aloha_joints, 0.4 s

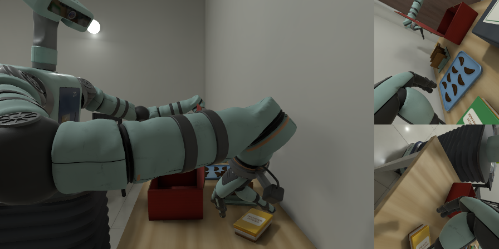R joints 47 72 -32 82 142 -102 -109, 520 -358 113, 55 23 -80, -73 61 -32, 81, tips 13 -10 103, 18 89 104, 3 90 105. L joints 57 44 -14 57 123 -100 -59, 626 280 120, 32 -16 -94, 2 99 -16, 81, tips 13 10 103, 18 -89 104, 3 -89 105. Torso joints 238. Base. Camera 341 -750 347, 16 97 -15, 99 -17 -1
[0.991, 0.769, -0.252, 0.997, 2.148, -1.746, -1.030, 1.00, 0.013, 0.010, 0.103, 0.018, -0.089, 0.104, 0.003, -0.089, 0.105, 0.821, 1.249, -0.567, 1.432, 2.481, -1.783, -1.902, 1.00, 0.013, -0.010, 0.103, 0.018, 0.089, 0.104, 0.003, 0.090, 0.105, 0.238, 0.000, 0.000, 0.000]

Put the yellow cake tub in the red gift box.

[0.974, 0.717, -0.245, 0.938, 2.024, -1.689, -1.258, 1.00, 0.013, 0.010, 0.103, 0.018, -0.089, 0.104, 0.003, -0.089, 0.105, 1.107, 1.007, -0.759, 1.088, 2.647, -1.977, -1.626, 1.00, 0.013, -0.010, 0.103, 0.018, 0.089, 0.104, 0.003, 0.090, 0.105, 0.238, 0.000, 0.000, 0.000]
